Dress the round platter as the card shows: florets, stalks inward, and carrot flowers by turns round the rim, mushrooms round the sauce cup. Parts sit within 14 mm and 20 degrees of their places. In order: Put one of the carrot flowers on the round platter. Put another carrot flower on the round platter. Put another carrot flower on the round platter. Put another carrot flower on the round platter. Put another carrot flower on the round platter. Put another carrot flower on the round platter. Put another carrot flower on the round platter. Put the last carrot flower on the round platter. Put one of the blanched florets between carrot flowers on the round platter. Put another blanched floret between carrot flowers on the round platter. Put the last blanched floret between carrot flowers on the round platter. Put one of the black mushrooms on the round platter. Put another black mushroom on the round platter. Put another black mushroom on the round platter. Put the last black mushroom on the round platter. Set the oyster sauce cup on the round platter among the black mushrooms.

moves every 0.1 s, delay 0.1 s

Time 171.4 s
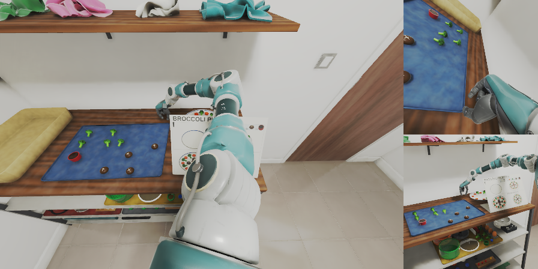C548 R438642410500600500405500532011t515528625i516565626m506543574r490540566l479539559e519561353 E424548

B559517492
B557516492
B554515492
B550515493
R501498498 B545513494
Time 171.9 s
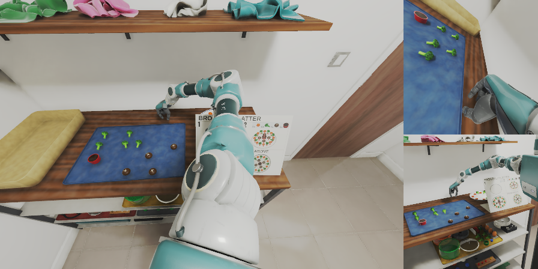C548 R439642410500600500405500532011t515528625i516565626m506543574r490540566l479539559e519561353 E424548

B540512495
B535510495
B529509496
B522507497
B515504498
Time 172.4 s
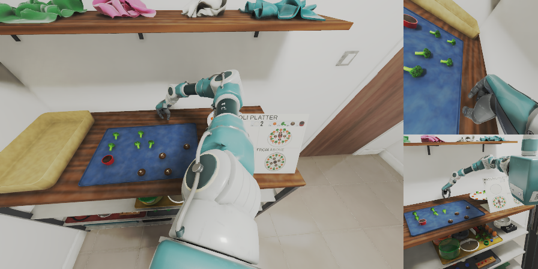C548 R439642410500600500405500532011t515528625i516565626m506543574r490540566l479539559e521561354 E424548

B508502499
hold
hold
hold
hold
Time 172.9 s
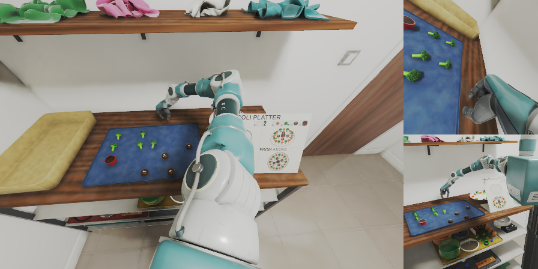C548 R439642410500600500405500532011t515528625i516565626m506543574r490540566l479539559e519561353 E424548

hold
hold
hold
R500498498
R497498495500498500500
R491499491500496500500
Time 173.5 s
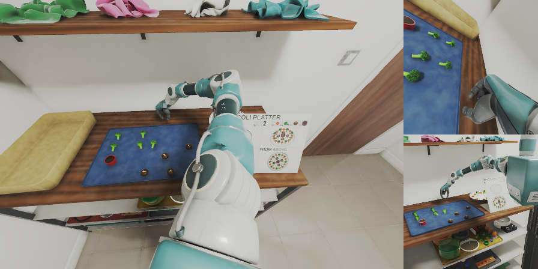C548 R438642410500600500405500532011t515528625i516565626m506543574r490540566l479539559e519561353 E424548

R482501486500492500500
R474503480500488500500
R464504473500483500500
R458505469500480500500
R457506469500480500500
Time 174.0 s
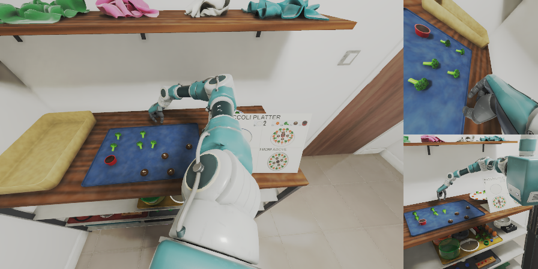C548 R427643402500600500401500515011t515528625i516565626m506543574r490540566l479539559e513565354 E424548

R460506471501481500500
R469506476501485500500
R478505482500489500500
R489503490500494501500
R496502495
